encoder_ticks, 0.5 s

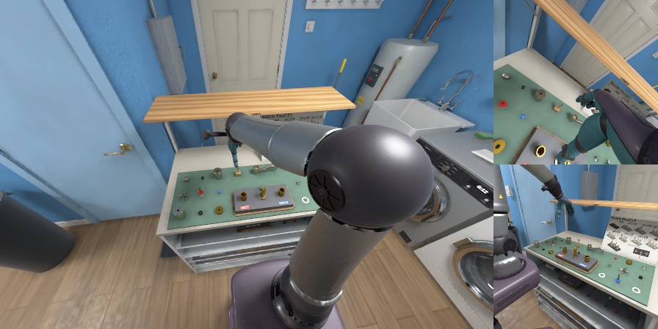R joints -17 9 1 103 -19 34 30, 535 127 315, -1 -1 -100, 100 0 -1, 96, tips 15 -12 123, 21 106 124, 4 106 125, -13 107 122, -28 104 102. Torso joints 755. Base. Head -7 46. Camera 22 144 782, 69 -9 -72, -13 -99 0
1858,2150,2054,3223,1828,2435,2391,96,15,-12,123,21,106,124,4,106,125,-13,107,122,-28,104,102,755,0,0,2048,1963,2570

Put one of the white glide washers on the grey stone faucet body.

2026,2040,1990,3271,2067,2483,2009,96,15,-12,123,21,106,124,4,106,125,-13,107,122,-28,104,102,755,0,0,2048,1963,2570
